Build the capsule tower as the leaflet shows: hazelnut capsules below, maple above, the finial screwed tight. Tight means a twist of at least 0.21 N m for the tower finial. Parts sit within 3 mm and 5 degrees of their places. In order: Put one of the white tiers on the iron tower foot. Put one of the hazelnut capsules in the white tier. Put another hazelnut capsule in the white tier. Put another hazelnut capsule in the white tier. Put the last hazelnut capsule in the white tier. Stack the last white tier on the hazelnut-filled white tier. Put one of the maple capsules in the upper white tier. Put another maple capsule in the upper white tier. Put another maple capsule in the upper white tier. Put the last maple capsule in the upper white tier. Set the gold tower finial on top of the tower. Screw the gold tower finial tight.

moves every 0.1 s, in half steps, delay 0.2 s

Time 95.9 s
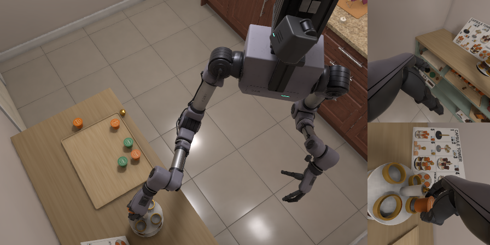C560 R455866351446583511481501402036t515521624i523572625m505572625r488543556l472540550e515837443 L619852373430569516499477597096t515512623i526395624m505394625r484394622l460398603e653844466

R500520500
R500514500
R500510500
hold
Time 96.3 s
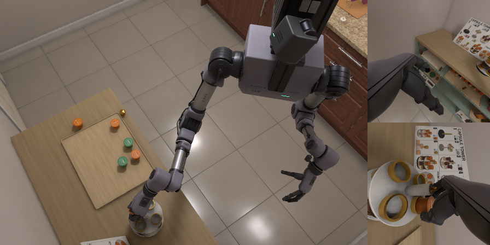C560 R455871351446583511481501402036t515521624i523572625m505572625r488543556l472540550e516838443 L619852373430569516499477597096t515512623i526395624m505394625r484394622l460398603e653844466

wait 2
Rt501507499i500497500m500497499
Rt501500500i500499500m500499500
Rt500499500i500501500m500501500
hold
Rt499500500i500501500m500501500
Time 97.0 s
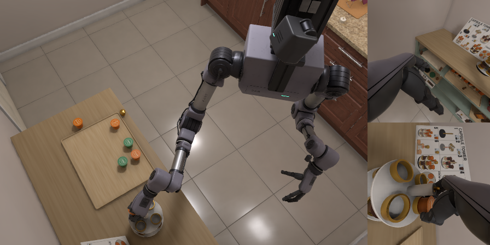C560 R455872351446583511481500402038t515520624i523573625m505573625r488543556l472540550e516838443 L619852373430569516499477597096t515512623i526395624m505394625r484394622l460398603e653844466

Rt500499500i500501500m500501500
Rt500495500i500505500m500505500
Rt500492500i501508500m500508500r500498505l500499504
Ri501508500r500499505l501498506
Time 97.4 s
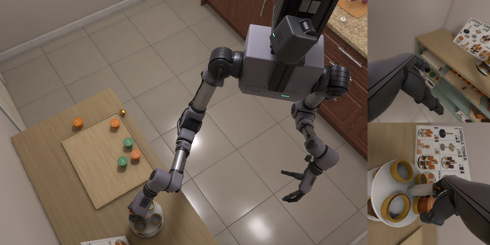C560 R455872351446583511481501402041t515518624i523574625m505575625r488543556l472540550e516838443 L619852373430569516499477597096t515512623i526395624m505394625r484394622l460398603e653844466

Rm500504500r500500506l501498506
Rr500499506l500499505
Rm500501500
R504486500r500499503l500500502
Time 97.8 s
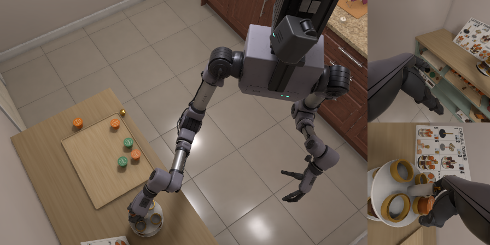C560 R455872351446583511481501402056t515511624i524583625m505582625r488542562l473538556e516838443 L619852373430569516499477597096t515512623i526395624m505394625r484394622l460398603e653844466

R510460498
R512434504500492500500
R513418518500478500500
R519424547500466502500
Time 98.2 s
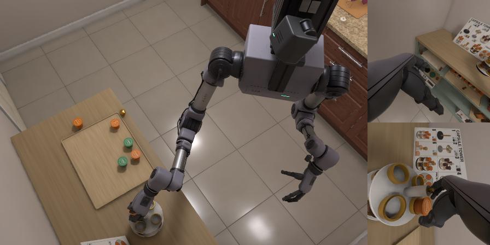C560 R456866351446583510482500402057t515511624i524583625m505583625r489540566l473538559e516838443 L619852373430569516499477597096t515512623i526395624m505394625r484394622l460398603e653844466

R530444573500462502500
R540472589502462500500
R543496595502464500500
R543518595500462500500
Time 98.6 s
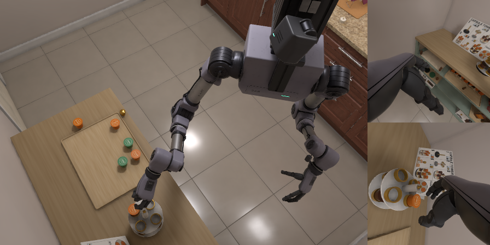C560 R462852362443582496506500400057t515511624i524583625m505583625r489540566l473538559e507837458 L619852373430569516499477597096t515512623i526395624m505394625r484394622l460398603e653845466

R541540591500462498500
R536562579500462498500
R526582561500462498500
R517588540500466498500
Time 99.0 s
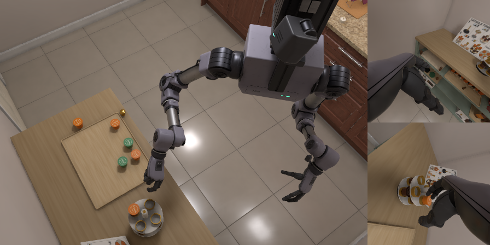C560 R471857381446582481533501406057t515511624i524583625m505583625r489540566l473538559e492826489 L619852374429569516499476597096t515512623i526395624m505394625r484394622l460398603e653845466

R507578522500472498500
R502552508500482500500
R498524502500490500500
hold
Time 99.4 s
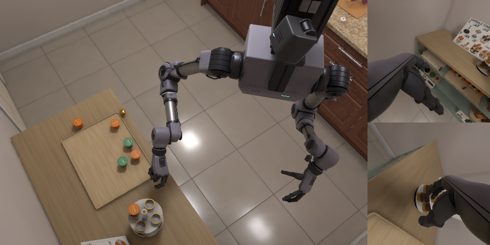C560 R474874388451582469554501416057t515511624i524583625m505583625r489540566l473538559e491820501 L619852373430569516499477597096t515512623i526395624m505394625r484394622l460398603e653844466

R500500502
hold
B500498495
B499495482
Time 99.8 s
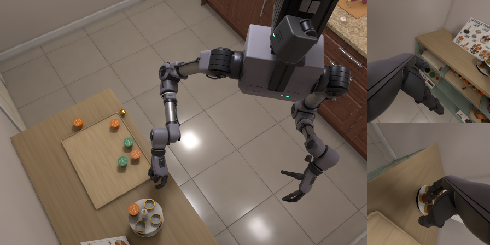C560 R474875388452582468556500417057t515511624i524583625m505583625r489540566l473538559e492820501 L619852373430569516499477597096t515512623i526395624m505394625r484394622l460398603e653844466

B498490464
B497486448
B496484440
B496485441
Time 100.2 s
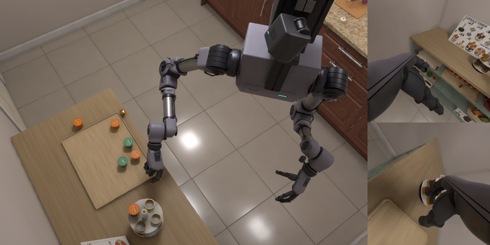C560 R466875399450582472550500413057t515511624i524583625m505583625r489540566l473538559e492820508 L609852373431569521506477597096t515512623i526395624m505394625r484394622l460398603e651844464

B497486447
B498490461
B499495480
hold
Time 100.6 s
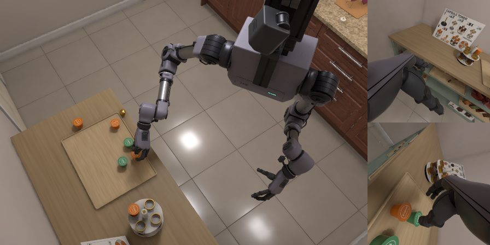C560 R450875426446582480535500406057t515511624i524583625m505583625r489540566l473538559e494820530 L587852376436569532522477595096t515512623i526395624m505394625r484394622l460398603e643844458

hold
hold
hold
R500504500
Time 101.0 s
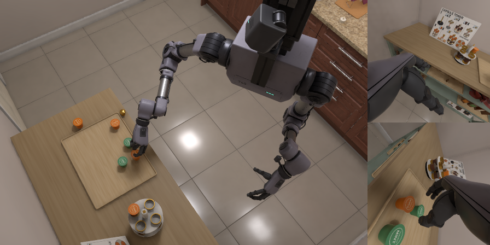C560 R449875429446582482533500405057t515511624i524583625m505583625r489540566l473538559e495820534 L585852377436569533524477594096t515512623i526395624m505394625r484394622l460398603e641844457

R500520500
R500538498
R500550500
R500552500
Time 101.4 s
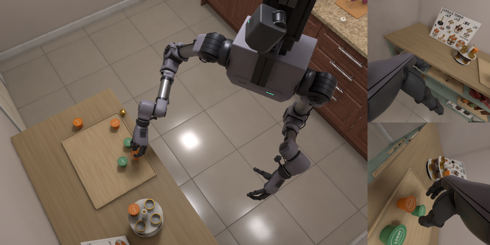C560 R449878429446582482533500405057t515511624i524583625m505583625r489540566l473538559e497822533 L585852377436569533524477594096t515512623i526395624m505394625r484394622l460398603e641844457

R500550500
R502546500
R502536500
R500528502
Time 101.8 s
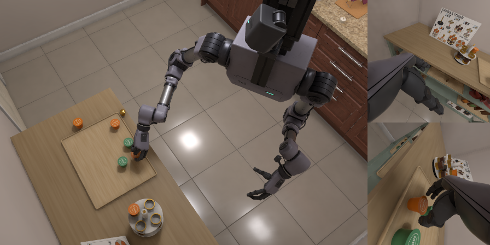C560 R449889429446582482533500405057t515511624i524583625m505583625r489540566l473538559e503829528 L585852377436569533524477594096t515512623i526395624m505394625r484394622l460398603e641844457

R500516500
hold
hold
R500500500
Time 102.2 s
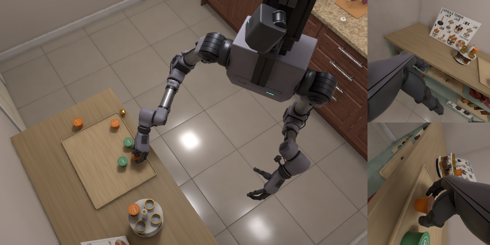C560 R449894429446582482533500405057t515511624i524583625m505583625r489540566l473538559e506831526 L585852377436569533524477594096t515512623i526395624m505394625r484394622l460398603e641844457

hold
hold
hold
R502500498
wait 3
Rt500502500i500498500m500498500
Rt500505500i500495500m500495500
Rt500509500i499492500m500492500
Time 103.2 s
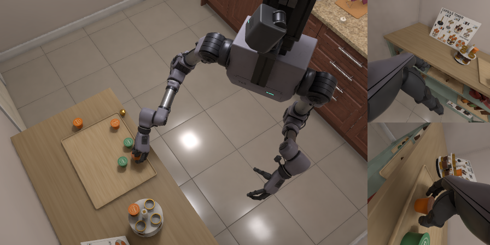C560 R449894429446582482533500405057t515511624i524583625m505583625r489540566l473538559e507832525 L585852377436569534524477594096t515512623i526395624m505394625r484394622l460398603e641844457

Rt500511500i499490500m500490500
Rt500511500i499489500m500489500
Rt501502500i500498500m500498500
Rt501507498i500498499m500498498r500500498l500500499
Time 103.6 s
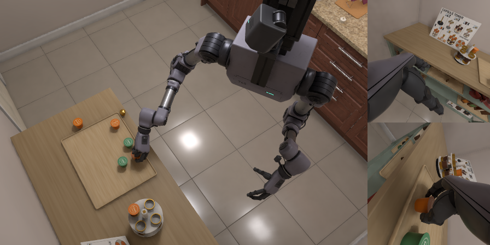C560 R449894429446582482533500405039t515520625i523574625m505574625r489540566l473538559e507832525 L585852377436569533524477594096t515512623i526395624m505394625r484394622l460398603e641844457

Rt502513497i500496499m500496498r500500497l500500497
R500496500t501513497i500495499m500494498
R500474500t501513497i499492498m500492498r500500497
R498446500500498500500r500500497l500500498
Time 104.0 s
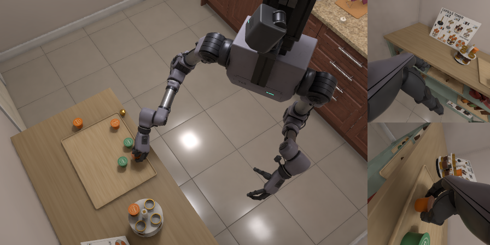C560 R449894429446582482533500405037t515522624i523573625m505573625r489540563l473538557e507832526 L585852377436569533524477594096t515512623i526395624m505394625r484394622l460398603e641844457

R494418498500490500500t500513498i499492499l500500498
R492398494500482498500r500500497l500500498
R488392484500478498500l500501498
R485394474500478498500
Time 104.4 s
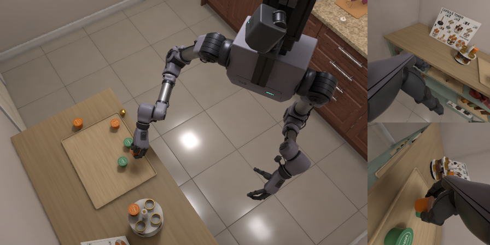C560 R449881428446582479537500407036t515521624i523572625m505572625r489540560l473538555e500825530 L585852377436569534524477594096t515512623i526395624m505394625r484394622l460398603e641844457

R479404459500478498500r500501498l500501498
R471410447500478500500
R462424433500478500500
R456438423500478500500t502514497r500501499l500501499
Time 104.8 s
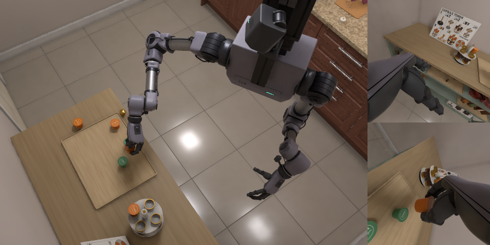C560 R445859421451582471552500415036t514521624i523572625m505572625r488541557l473539552e476802532 L585852377436569534524477594096t515512623i526395624m505394625r484394622l460398603e641844457

R456456413500478498500
R455468409500478498500
R462482417500482498500
R470490437500486500500
